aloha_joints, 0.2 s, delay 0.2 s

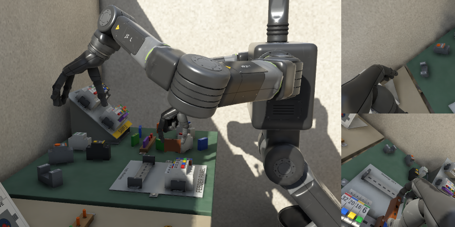R joints 85 1 -93 121 48 -109 114, 320 78 123, 1 1 -100, 100 -1 1, 33, tips 15 13 124, 15 77 125, 6 45 63, -10 43 56, -22 41 51. L joints 93 59 -69 103 70 -84 42, 524 296 284, 0 0 -100, -100 0 0, 96, tips 15 12 123, 21 -106 124, 4 -106 125, -13 -107 122, -28 -104 102. Torso joints 297. Base. Camera 160 1099 458, 16 -96 -23, -99 -16 1
[1.631, 1.026, -1.200, 1.793, 1.230, -1.473, 0.724, 1.00, 0.015, 0.012, 0.123, 0.021, -0.106, 0.124, 0.004, -0.106, 0.125, -0.013, -0.107, 0.122, -0.028, -0.104, 0.102, 1.482, 0.026, -1.622, 2.120, 0.838, -1.898, 1.997, 0.34, 0.015, 0.013, 0.124, 0.015, 0.077, 0.125, 0.006, 0.045, 0.063, -0.010, 0.043, 0.056, -0.022, 0.041, 0.051, 0.297, 0.000, 0.000, 0.000]

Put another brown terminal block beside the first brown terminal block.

[1.633, 1.023, -1.200, 1.792, 1.229, -1.474, 0.725, 1.00, 0.015, 0.012, 0.123, 0.021, -0.106, 0.124, 0.004, -0.106, 0.125, -0.013, -0.107, 0.122, -0.028, -0.104, 0.102, 1.425, -0.049, -1.682, 2.157, 0.811, -1.955, 2.097, 0.18, 0.015, 0.029, 0.122, 0.016, 0.062, 0.122, 0.006, 0.045, 0.062, -0.010, 0.043, 0.056, -0.021, 0.041, 0.052, 0.296, 0.000, 0.000, 0.000]
